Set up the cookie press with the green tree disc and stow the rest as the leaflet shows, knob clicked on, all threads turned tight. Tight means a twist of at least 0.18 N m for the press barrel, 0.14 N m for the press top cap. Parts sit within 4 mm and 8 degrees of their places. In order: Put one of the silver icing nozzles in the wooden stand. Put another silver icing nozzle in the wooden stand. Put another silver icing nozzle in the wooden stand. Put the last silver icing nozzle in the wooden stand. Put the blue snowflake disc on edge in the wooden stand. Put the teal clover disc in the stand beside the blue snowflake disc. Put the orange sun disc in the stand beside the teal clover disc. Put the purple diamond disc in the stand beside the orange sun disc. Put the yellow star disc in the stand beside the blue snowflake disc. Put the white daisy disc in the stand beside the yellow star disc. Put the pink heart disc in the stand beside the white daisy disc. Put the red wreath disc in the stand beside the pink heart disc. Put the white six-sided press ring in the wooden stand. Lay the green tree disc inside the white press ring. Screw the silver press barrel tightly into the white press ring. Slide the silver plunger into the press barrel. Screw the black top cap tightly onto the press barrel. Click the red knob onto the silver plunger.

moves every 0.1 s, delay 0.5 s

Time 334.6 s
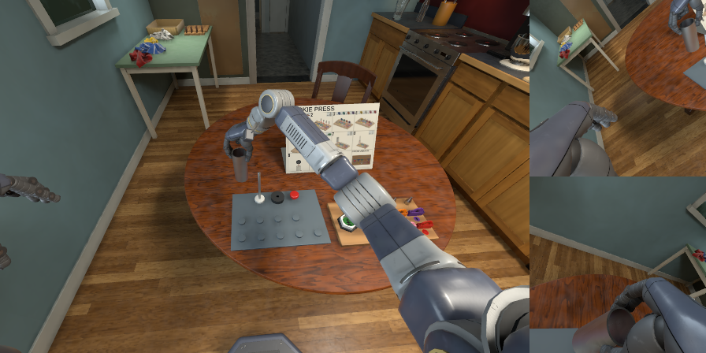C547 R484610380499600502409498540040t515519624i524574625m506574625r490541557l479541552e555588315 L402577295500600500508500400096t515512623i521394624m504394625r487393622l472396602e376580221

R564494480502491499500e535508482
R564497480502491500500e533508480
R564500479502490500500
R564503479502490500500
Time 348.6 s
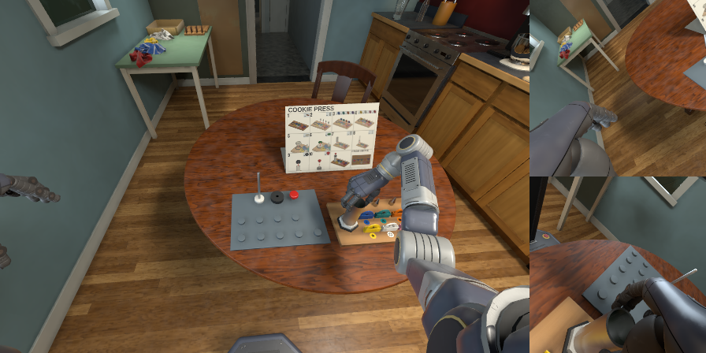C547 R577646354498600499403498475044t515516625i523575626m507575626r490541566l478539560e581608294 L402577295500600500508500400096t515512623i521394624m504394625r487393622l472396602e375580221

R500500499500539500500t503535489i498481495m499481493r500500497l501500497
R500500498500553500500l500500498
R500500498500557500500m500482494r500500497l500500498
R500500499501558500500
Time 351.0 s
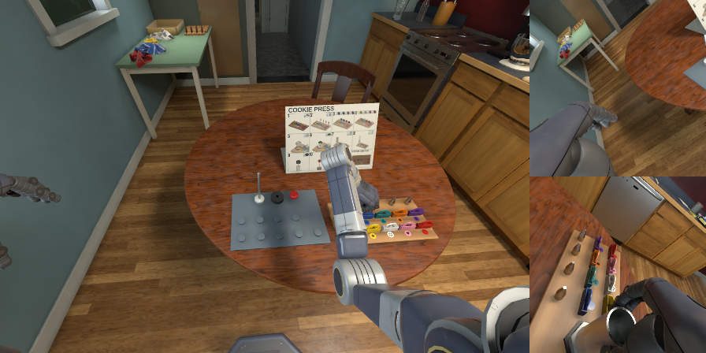C547 R578647354502600500593498464040t515519624i524573625m506574625r490542556l478541551e547620290 L402577295500600500508500400096t515512623i521394624m504394625r487393622l472396602e376580221

hold
R501499498500501500500
hold
Rt502526493i498487497m500488496
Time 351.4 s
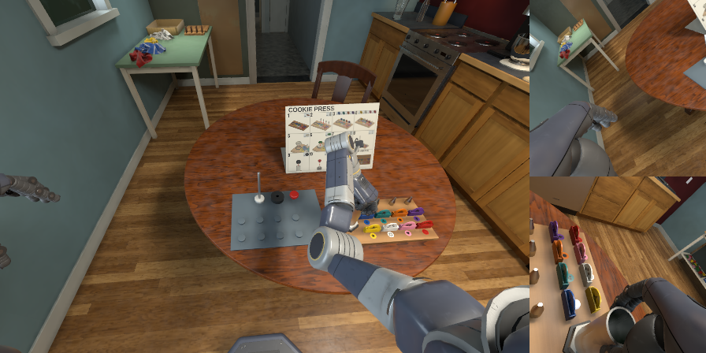C547 R578647354501600499565499424039t516519624i524573625m506574625r490543556l478541551e535606303 L402577295500600500508500400096t515512623i521394624m504394625r487393622l472396602e376580221

Rt500508499i499496499m500496499
Rt500499500i500501500m500501500
Rt500498500i500502500m500502500
R501500499t500498500i500503500m500503500
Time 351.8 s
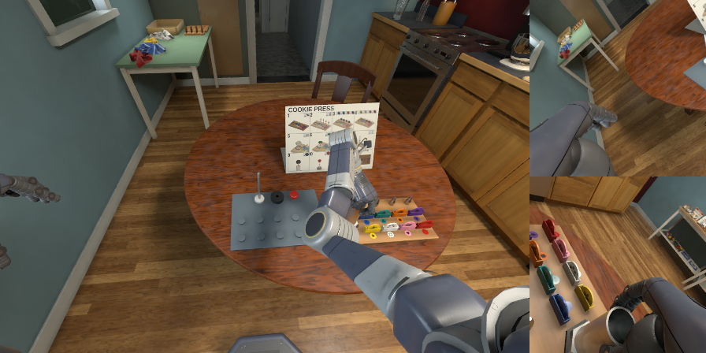C547 R578647354501600498557498418039t516519624i524573625m506573625r490543556l478541551e535604304 L402577295500600500508500400096t515512623i521394624m504394625r487393622l472396602e375580221

Rt500496500i500504500m500504500
Rt500495500i500506500m500506500r500499502l501498503
Rt499497500i500503500m500503500r500498506l501498505
Rt499500500i499501500r500499504l500499504
Rl500500502
R501499499501494500500r500498503l500500502e493501497
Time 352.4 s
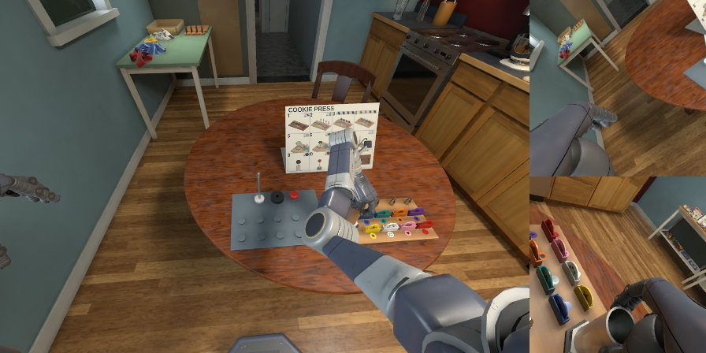C547 R578647354501600498557498418046t516515625i524577625m507577625r490543556l478541551e535604305 L402577295500600500508500400096t515512623i521394624m504394625r487393622l472396602e375580221

R501499499501473500500t500501500r500498504e482515482
R500499499500453500500
R500499498500444500500r500500502l501500502
R501499499500443500500
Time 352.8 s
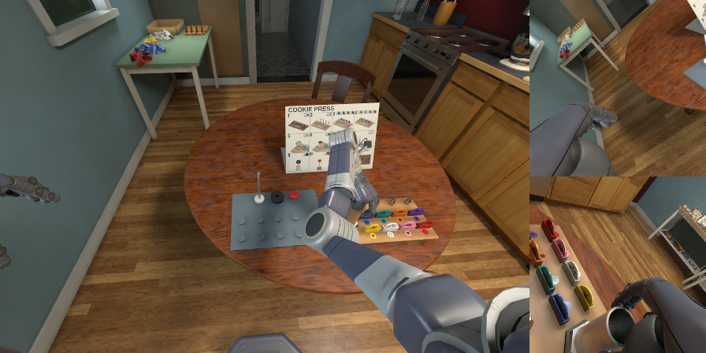C547 R578647354501600498557498418053t515512625i524580625m507581625r490541561l478540555e535604305 L402577295500600500508500400096t515512623i521394624m504394625r487393622l472396602e375580221

R501500499500443499500r500501501
R501500499500442499500r500501501l500500501
R501500499500442500500
R501500499500443501500
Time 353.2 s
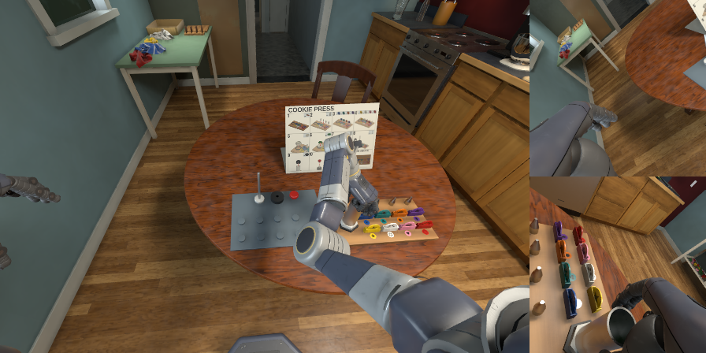C547 R578647354501600499589499454053t515513625i523580625m507581625r490539564l478539557e529616291 L402577295500600500508500400096t515512623i521394624m504394625r487393622l472396602e376580221

R501500499500445501500
R501500499500447500500
R501500499501448500500
R502500500501448501500
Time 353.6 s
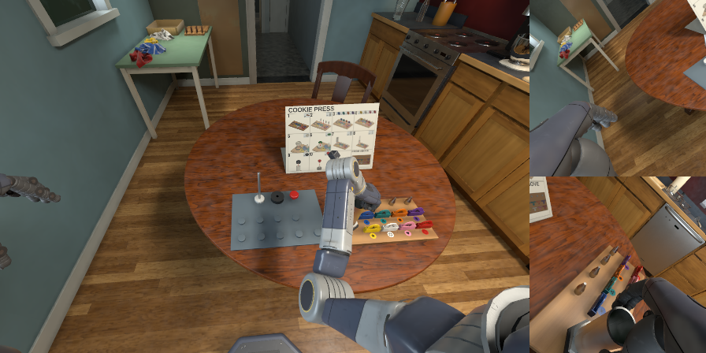C547 R578647354502600500592498538052t515513625i523580625m507581625r490540566l479539559e535629272 L402577295500600500508500400096t515512623i521394624m504394625r487393622l472396602e376580221

R502500500500447502500
R501500500500444501500
R501500499500443501500
R501499499500442501500
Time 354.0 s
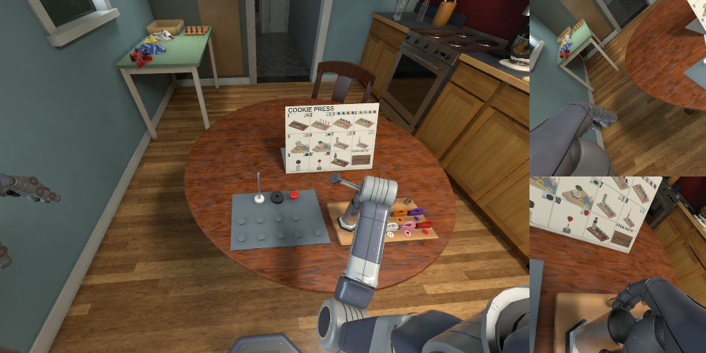C547 R577647354502600501534499594052t515513625i523580625m507581625r490540566l478539559e542632267 L402577295500600500508500400096t515512623i521394624m504394625r487393622l472396602e375580222

R502499499499442501500
R502499499499443501500
R501498499500454501500e534477522
R501498499500469501500e535485507
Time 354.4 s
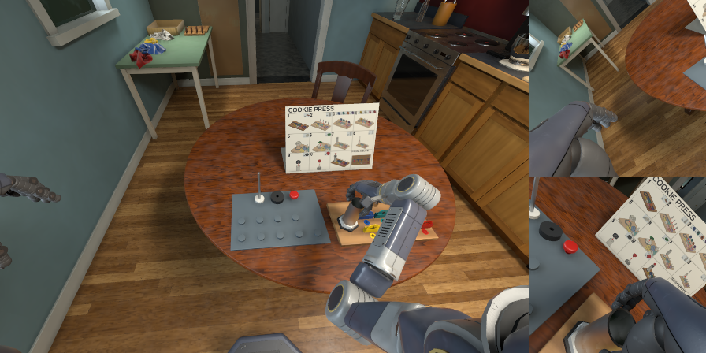C547 R577647354500600502454499589052t515513625i523580625m507581625r490540566l478539559e551627280 L402577295500600500508500400096t515512623i521394624m504394625r487393622l472396602e375580222

R501499498500477500500e534489500
R501499498500479500500e531487501
R501500499500480501500e527484503
R501500499500483501500e521484504
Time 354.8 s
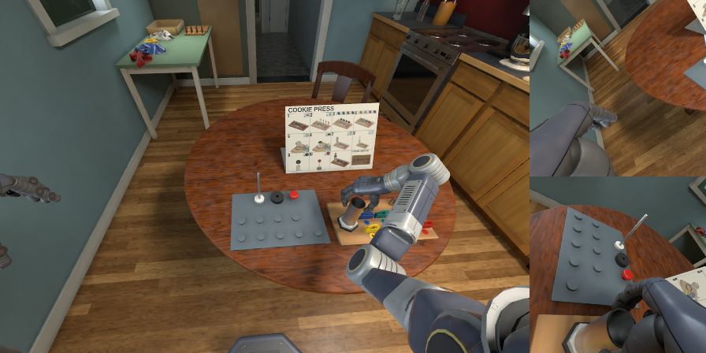C547 R577647354498600500403498524052t515513625i523580625m507581625r490540566l478539559e565616293 L402577295500600500508500400096t515512623i521394624m504394625r487393622l472396602e375580221

R500500499500490500500
hold
R500499499
hold
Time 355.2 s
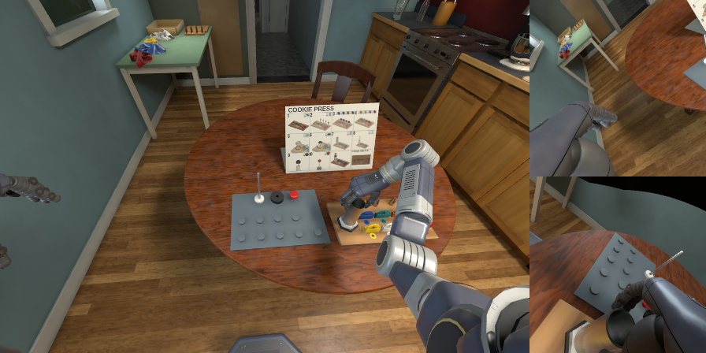C547 R577647354498600500401498488052t515513625i523580625m507581625r490540566l478539559e578611294 L402577295500600500508500400096t515512623i521394624m504394625r487393622l472396602e375580221

Rt500506500i500494500m500494500
Rt500512500i500488500m500488500
Rt500512500i500488500m500488500
Rt500504499i500499499m500499499
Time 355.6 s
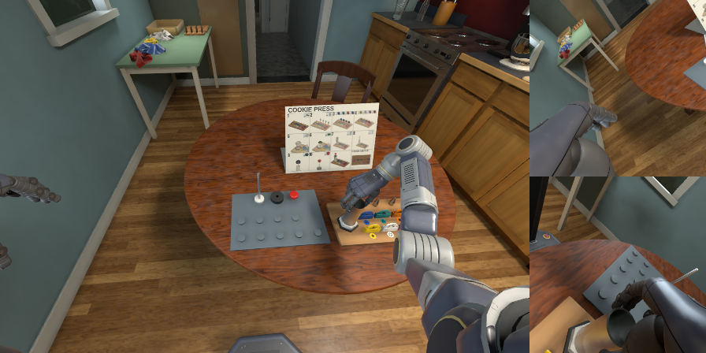C547 R578647354498600499403498475052t515513625i523580625m507581625r490540566l478539559e581609294 L402577295500600500508500400096t515512623i521394624m504394625r487393622l472396602e375580221

Rt501518496i499495498m499495497r500500498l500500498
Rt502531491i498489497m499488495r500500497
R500500499500507500500t503533490i498485497m499485495r500500497l501500497
R500500499500529500500t503534489i498481496m500481494r500500497
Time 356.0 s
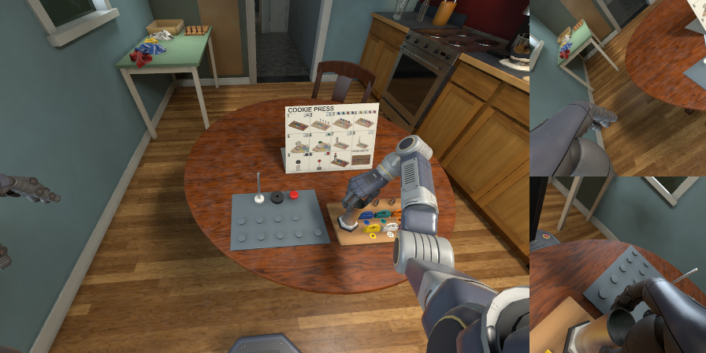C547 R578647354498600499403498475042t515517625i524573626m507574626r490540566l478539559e581608294 L402577295500600500508500400096t515512623i521394624m504394625r487393622l472396602e375580221

R500500499501549500500r500500497l501501498
R500500499501556500500r500500497l501501498
R500501499500558500500m499482494r500500497l500500498
R500501499500558500500i498483496l500500498
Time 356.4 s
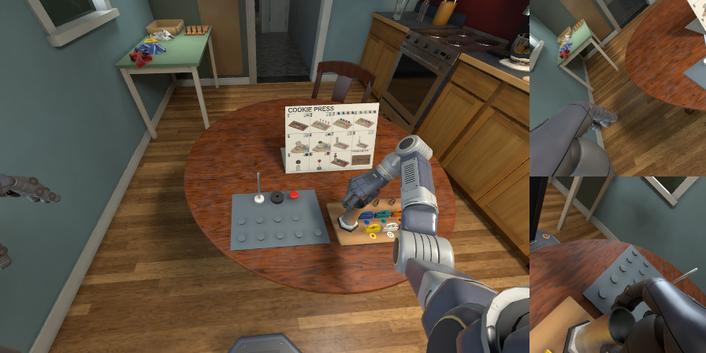C547 R578647354498600499402498479040t515520624i523575625m506575625r490540563l478539557e581609293 L402577295500600500508500400096t515512623i521394624m504394625r487393622l472396602e375580221

R500501499500557500500r500501497l500500498
R500501499500557500500
R500501499500557500500l500501498
R500500500500555500500
